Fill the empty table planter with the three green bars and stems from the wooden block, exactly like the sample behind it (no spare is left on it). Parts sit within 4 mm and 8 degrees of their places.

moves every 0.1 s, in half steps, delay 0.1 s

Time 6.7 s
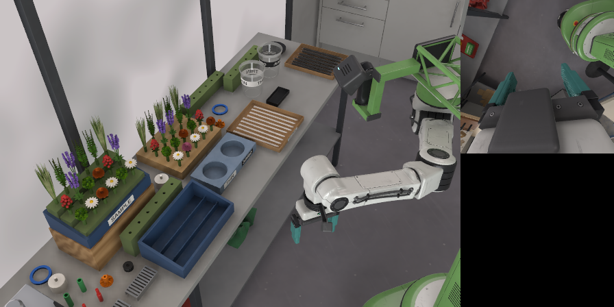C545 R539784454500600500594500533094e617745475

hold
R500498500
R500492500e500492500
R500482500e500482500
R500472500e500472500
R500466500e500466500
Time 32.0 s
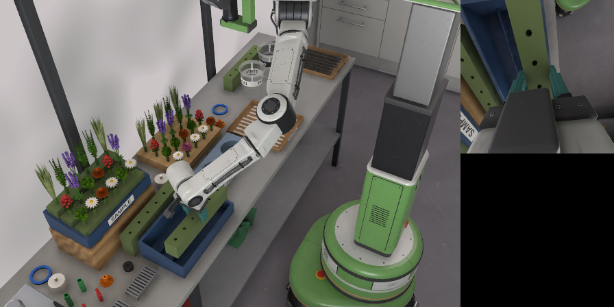C545 R454829509510598516586500449048e518736524

R502526502
R502534502
R502530502
R503520506
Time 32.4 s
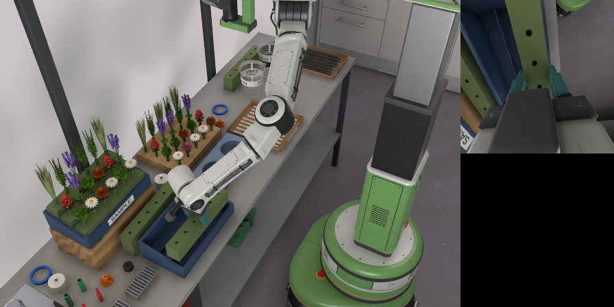C545 R454835509510598517586500449048e517739526

R503512508
R502510504504500498500
R500514500508500497500
R500518498506500497500
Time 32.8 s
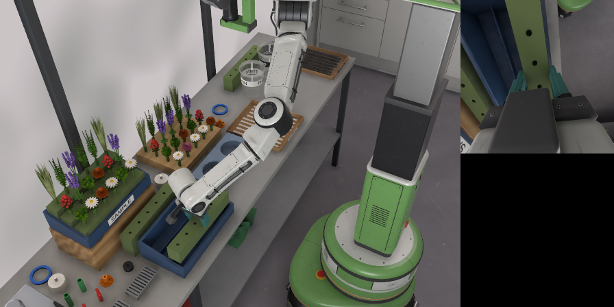C545 R454838510511598518586500449048e516741527

R502520498504500498500
R504520498
R504520496
R502520498
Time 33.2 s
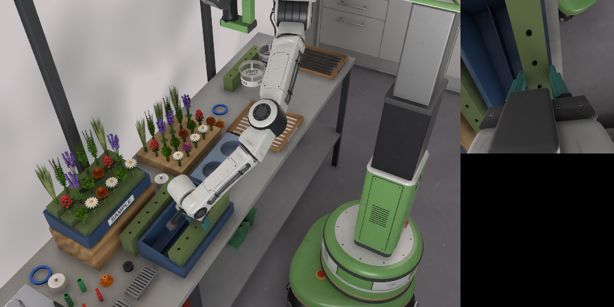C545 R455842510512597521586500449048e512744530

R500520500
R500518500
R500518500
R500520502
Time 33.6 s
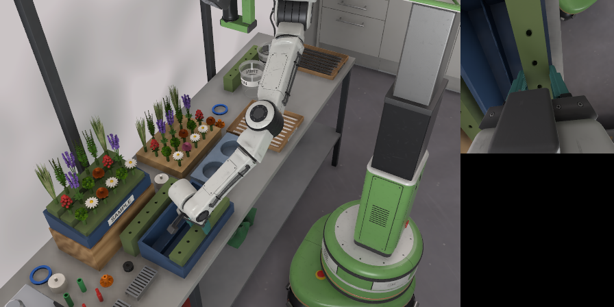C545 R455846509512597521586500449048e510747532

R502520502
R502512500
hold
hold
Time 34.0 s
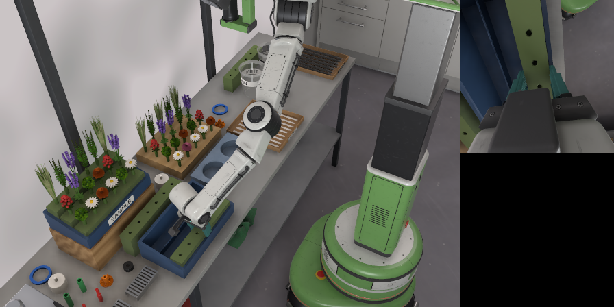C545 R455850510512597521586500449048e508749534

R500500500500502500512
hold
hold
R500500500500500500500
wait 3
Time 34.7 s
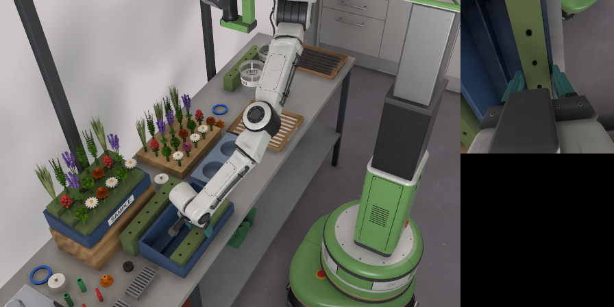C545 R455850510512597521586500449060e508749534

hold
R500474502
R501448508500500500504e531464469
R504436536500494500500e552454460
R506442576500490500500
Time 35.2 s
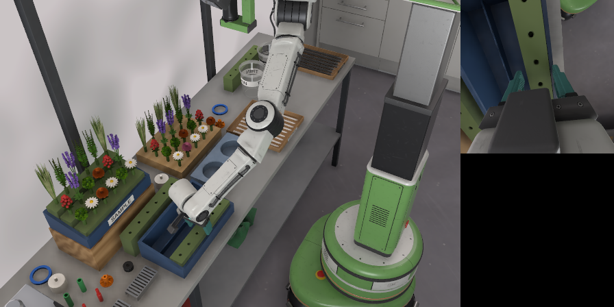C545 R455845510512597520586500449060e511746531

R508456610500486500500
R508468628502482500500
R505474636502478500500e535496492
R499476639502476500500e515494494
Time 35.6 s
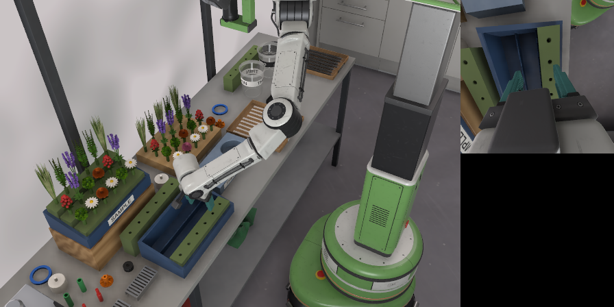C545 R456835530510597521590500457064e524741525

R495476637500474500500
R491476638500472500500
R489476638502470500500
R487476638502468500500
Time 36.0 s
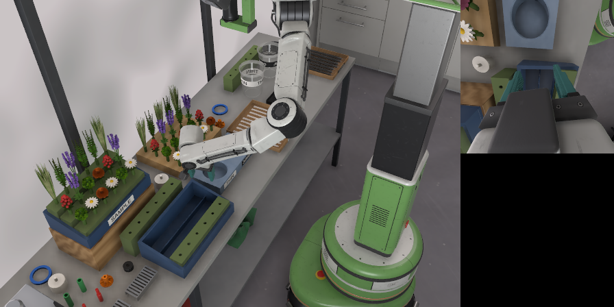C545 R456830558506597522597500474064e525740525

R484476636502466500500
R484476634500464500500
R484476634500462500500
R484476634502460500500
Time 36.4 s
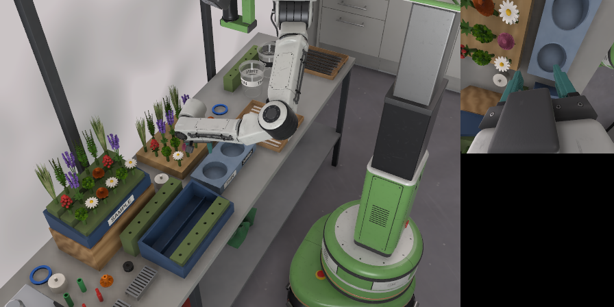C545 R453825587500597523600500498064e518745529

R484476634502458500500
R484476634500456500500
R486476634500454500500
R488476632500454500500
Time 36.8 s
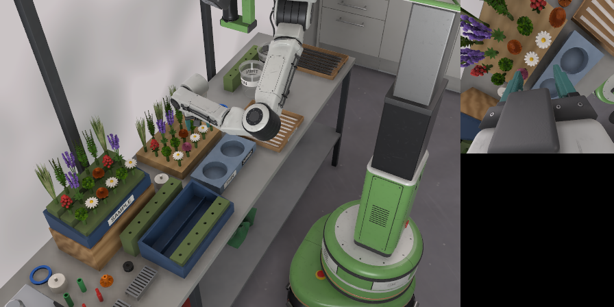C545 R449820615493597523596500527064e506754538

R492476628500452500500
R495476621500452500500
R498478617500452500500
R502482614500450500500
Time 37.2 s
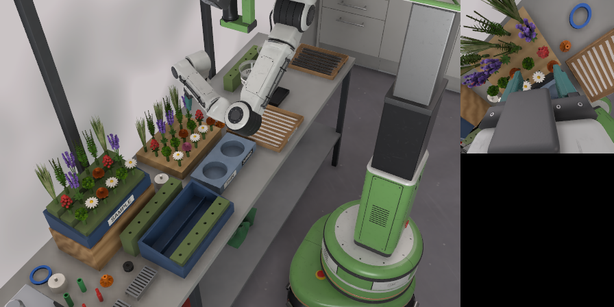C545 R447815641487597519582500557064e493765556

R506492612502450502500
R508500608502452502500
R511506603500452502500e478526609
R515512601500452500500e481520609
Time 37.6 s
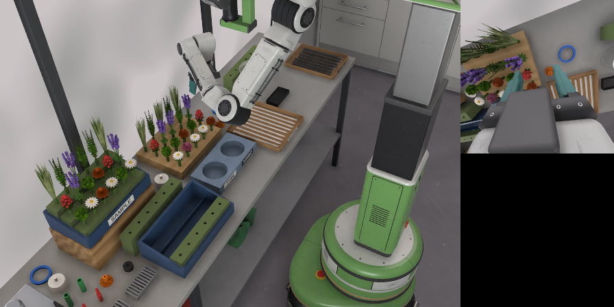C545 R448813662481597514561500580064e485774579

R518518597500452500500e489518606
R522522592500452502500e497516603
R526522592500450502500e501510600
R530522589502450502500e501502599
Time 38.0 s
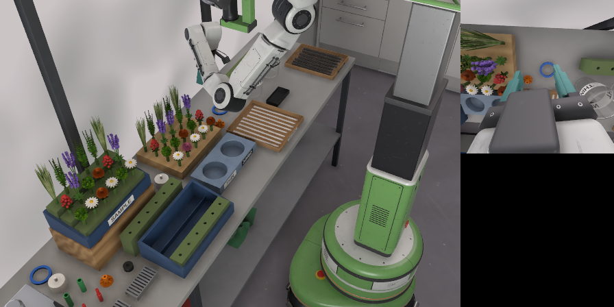C545 R452817685477597505526501597064e482778602

R533522587502452502500
R535520583502452502500
R537518581500452500500
R541514580500452500500
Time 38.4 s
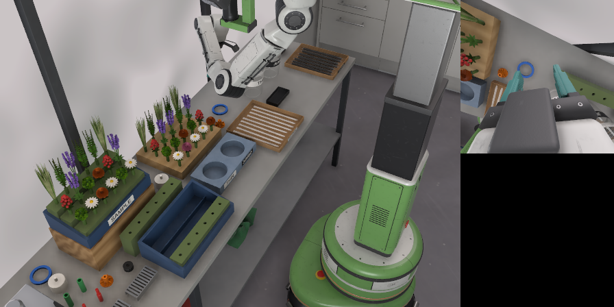C545 R459822703476597497490500600064e483778622

R545512580502452502500
R551512577502454502500e516476589
R552514575502454500500e517472587
R556516572502452500500e526470588
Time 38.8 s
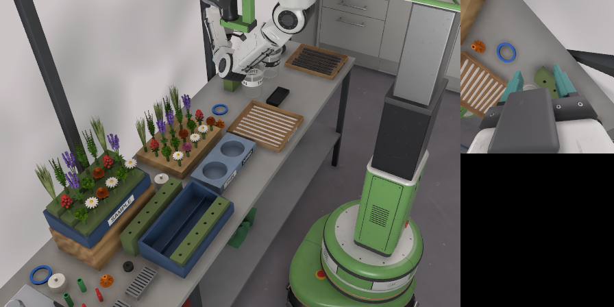C545 R468825719478597489457501590064e486774642

R562522570502452500500e535470587
R564526570502452502500e541468584
R561530564502454500500
R559530558502458500500
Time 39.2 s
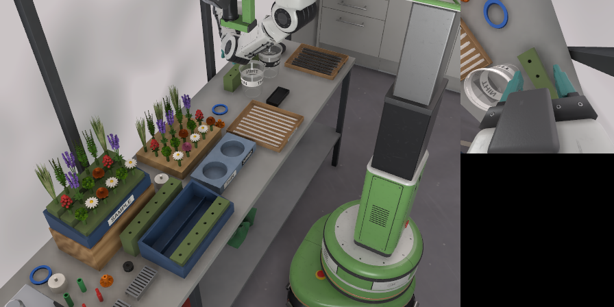C545 R481830734483597482429500570064e493767660

R545528543502468500500
R529526527500480500500
R511518513
R505506506502498500500
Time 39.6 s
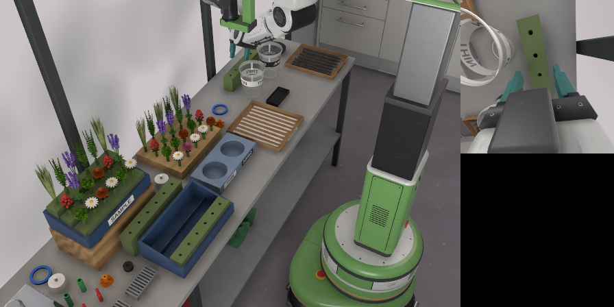C545 R490836743488597479414500551064e501760674

R500500500
hold
hold
hold
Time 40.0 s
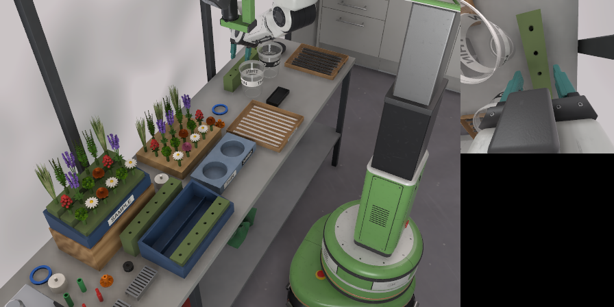C545 R491837744488597480414500550064e501760674

hold
R500504500
R500508500
R498510500
R498510500
R498510500
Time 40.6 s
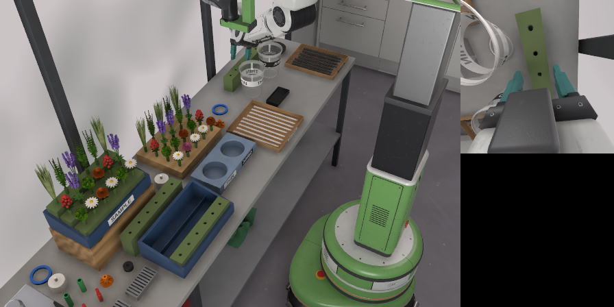C545 R490838744488597480414500550064e502759675

R500512500
R500512500
R500512498
R498510500
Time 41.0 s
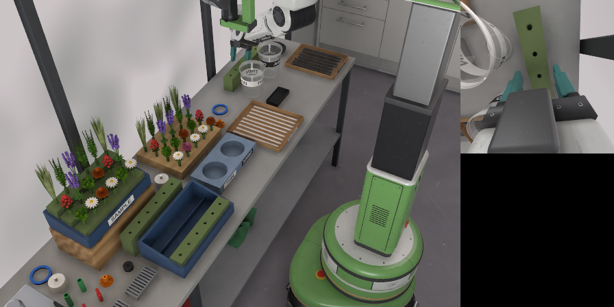C545 R490841744488597480414500550064e502759676

R500510500
R500510500
R500512498
R500512500
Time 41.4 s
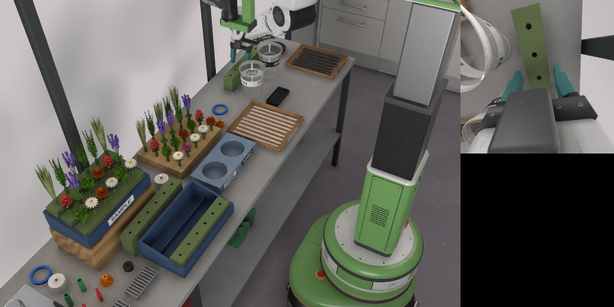C545 R490843744488597480414500550064e503758677

R500512500
R500510500
R500510500
R500510502
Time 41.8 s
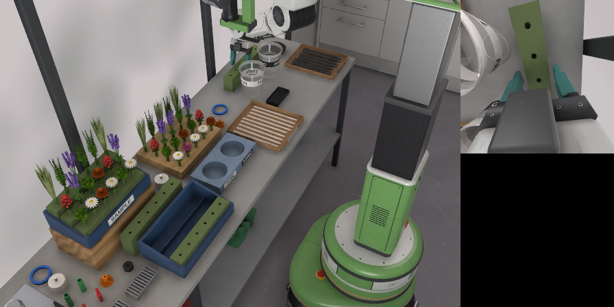C545 R490846743488597479414500550064e504757678

hold
hold
R502498500500500500493
R502500498
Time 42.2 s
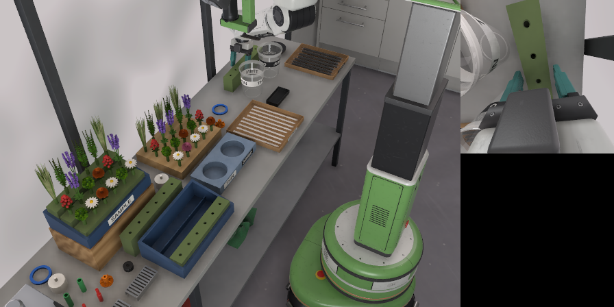C545 R490847744488597480414500550064e505755680

hold
hold
R500498500500498500493
hold
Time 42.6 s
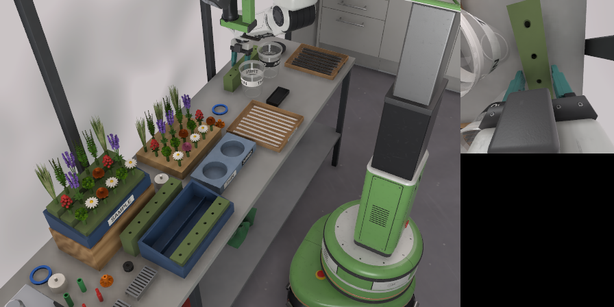C545 R490847743488597480414500550057e505756679

R500498500500500500493
R500500500
hold
hold
R500474500500500500493
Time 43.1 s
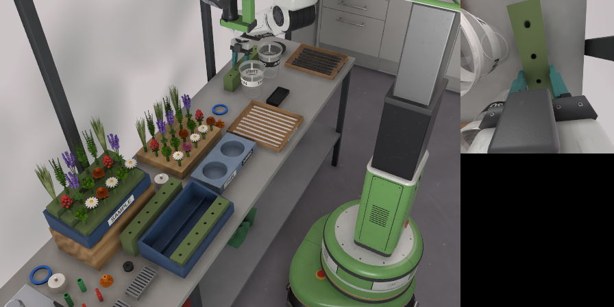C545 R490847743488597479413500550048e505755679

R500446500500500500504
R500414500
R500398498
R497388494e467504477
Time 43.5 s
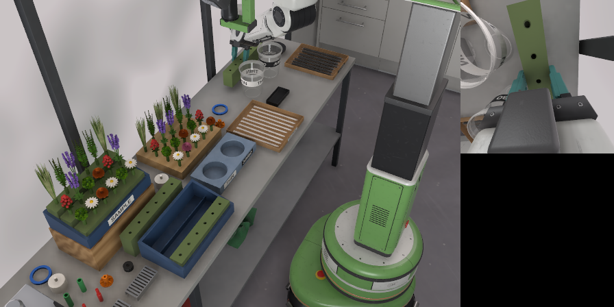C545 R490837743488597480413500550048e501760674

R494392485e466500480
R489410469
R483434456
R479446450e449502457
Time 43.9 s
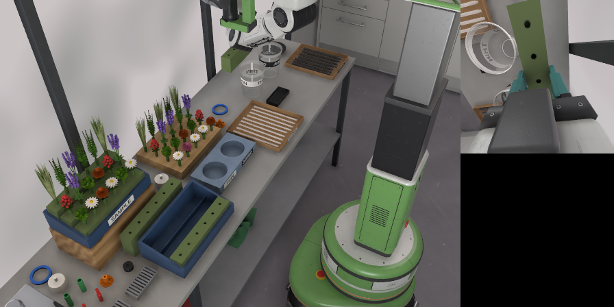C545 R489816740488597480414500550048e495761668

R473450438500500500500e416478447
R465458417e398468430
R461470400e404472414
R458490386e422492396
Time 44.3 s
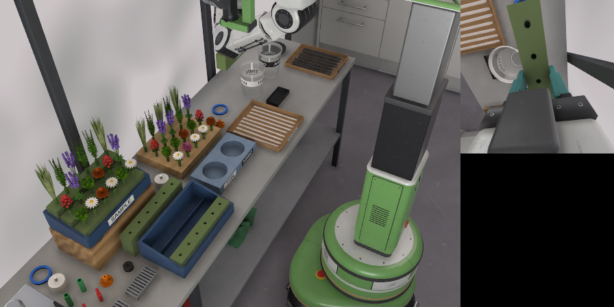C545 R485807730488597481414499551048e480760657

R453506376e441508382
R450514373e446500373
R450510373e440472372
R450506369e446464367
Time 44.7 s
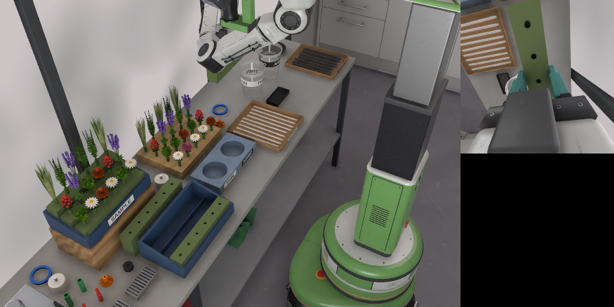C545 R475806703488597481414499551048e466759633

R449504367500500498500e455460364
R452502368e475468362
R452502368e495476362
R454504368e511482360
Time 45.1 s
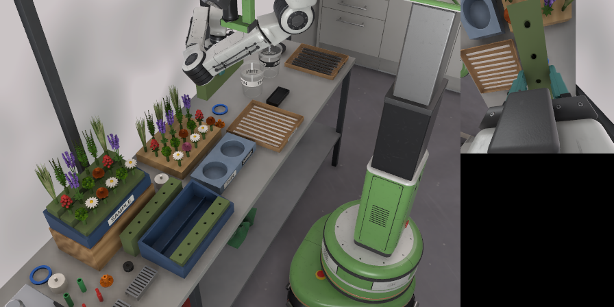C545 R465807676488597481414500551048e457752606

R454504368e521478363
R458504368e532474366
R460504368e540470369
R462506367502500498500e551468374
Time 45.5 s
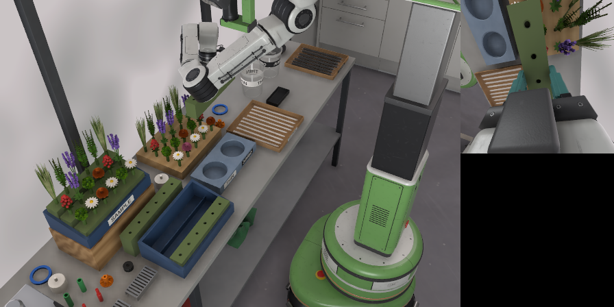C545 R455808649488597481414500551048e462748577

R464506367e558464381
R466506367e565462392
R468508369e570462402
R470510366e579474413
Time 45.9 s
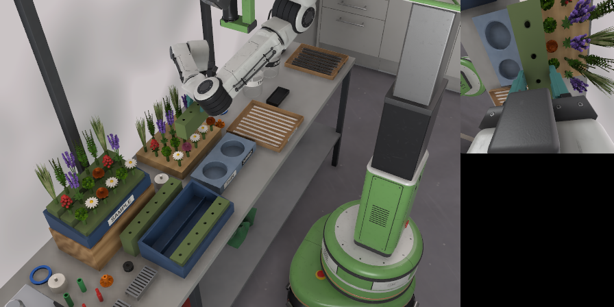C545 R448810621489598482414500551048e473741552

R472510366
R476510366
R478510366
R481510363e575470448
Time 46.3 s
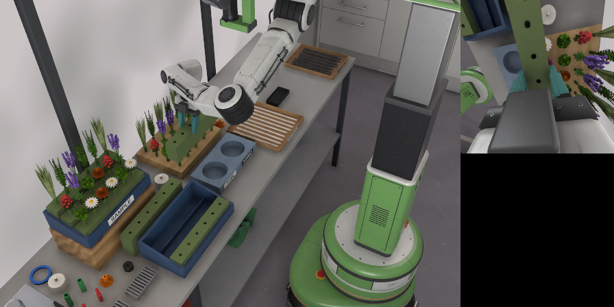C545 R442812593489598482414500551048e490735535

R484510365e568470457
R485508365502500500500e563472465
R489510364e559478472
R493510362e556482476
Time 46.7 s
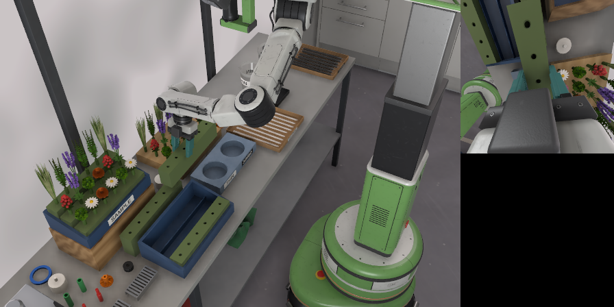C545 R438815565489598482414500551048e505729526

R497510363e548490483
R499508363e541496488
R504510365500500500500e535496490
R506510369
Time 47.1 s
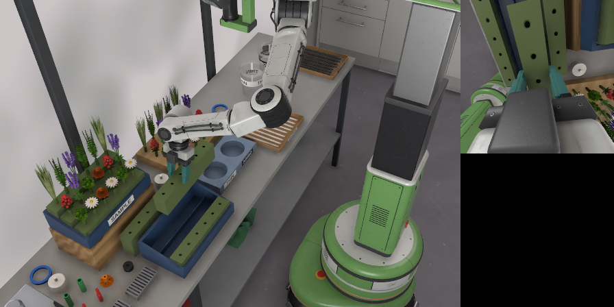C545 R437817537490598483414500551048e515727522

R507510379500500500500
R506516409
R506518441
R503512475
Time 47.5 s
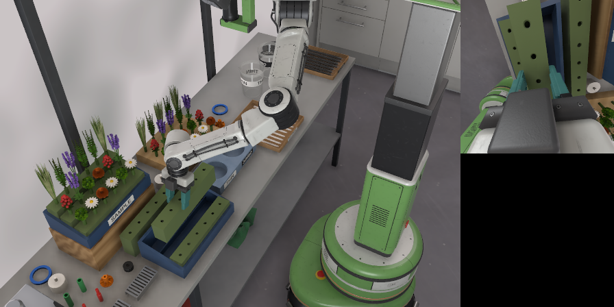C545 R438820512490598483414500551048e520728521

hold
hold
R500514500
R500530498
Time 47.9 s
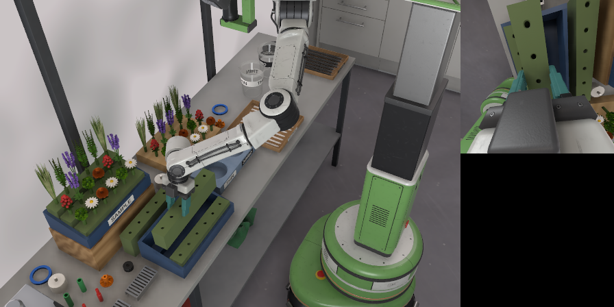C545 R439822509490598483414500551048e520730522

R500536498e487518507
R498530500
R498520496
R497512494498500500500
